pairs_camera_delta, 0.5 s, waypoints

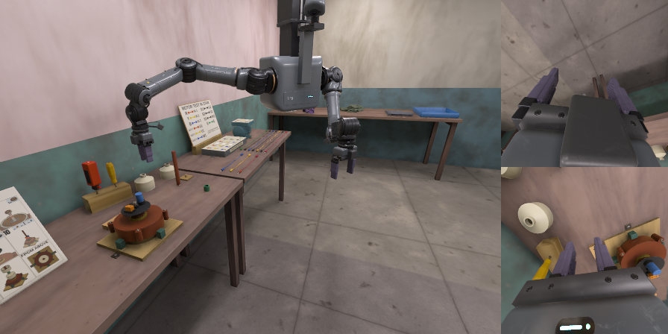R -476 -40 1065, 3 92 38, 79 21 -58, 36. L 406 27 1026, 3 93 38, -86 21 -46, 94. Base. Camera 1374, -3 -92 -38

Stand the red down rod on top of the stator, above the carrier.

R: position x=-1 y=+0 z=+0 rotation rx=+0.1 ry=+0.0 rz=+0.0 | L: position x=-1 y=+0 z=+0 rotation rx=-0.1 ry=+0.0 rz=+0.1 | base forward=+42 left=+24 turn_left=-8.5
